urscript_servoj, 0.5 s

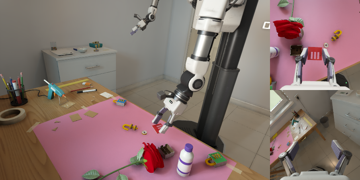R joints 127 35 119 129 -38 17, 588 -300 343, 71 41 -56, 20 -89 -40, 96. L joints 94 57 88 135 -24 13, 428 626 80, 47 11 -87, 40 -91 10, 46. Torso joints 835. Camera 535 1167 479, 0 -91 -42, -100 -2 5
servoj([2.2190, 0.6032, 2.0733, 2.2524, -0.6565, 0.2930]) # right
rq_move(0) # right
servoj([1.6447, 0.9982, 1.5338, 2.3611, -0.4137, 0.2236]) # left
rq_move(134) # left
set_torso([0.835])

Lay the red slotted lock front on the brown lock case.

servoj([2.2176, 0.5997, 2.0707, 2.2538, -0.6562, 0.2958]) # right
servoj([1.6462, 1.1239, 1.6358, 2.6130, -0.5512, -0.1356]) # left
rq_move(143) # left
